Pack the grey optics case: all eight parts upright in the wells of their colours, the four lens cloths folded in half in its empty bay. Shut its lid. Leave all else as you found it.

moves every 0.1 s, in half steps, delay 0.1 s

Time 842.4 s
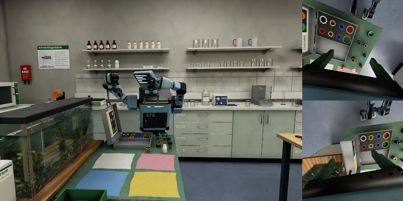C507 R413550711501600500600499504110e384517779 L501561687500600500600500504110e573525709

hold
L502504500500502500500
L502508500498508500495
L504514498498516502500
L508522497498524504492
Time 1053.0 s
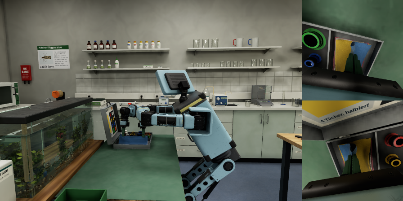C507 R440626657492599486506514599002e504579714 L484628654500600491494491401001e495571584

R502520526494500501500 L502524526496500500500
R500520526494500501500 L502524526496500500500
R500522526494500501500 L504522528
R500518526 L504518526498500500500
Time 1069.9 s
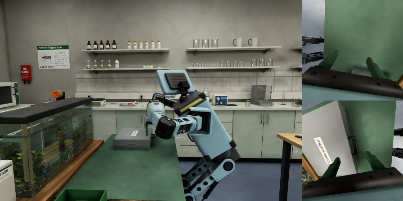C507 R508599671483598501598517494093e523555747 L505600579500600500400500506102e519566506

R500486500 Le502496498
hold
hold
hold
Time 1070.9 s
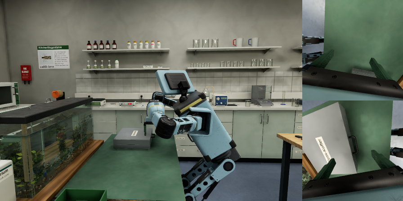C507 R508598671483599501598517494110e523554747 L505600579500600500400500506110e519566506

done
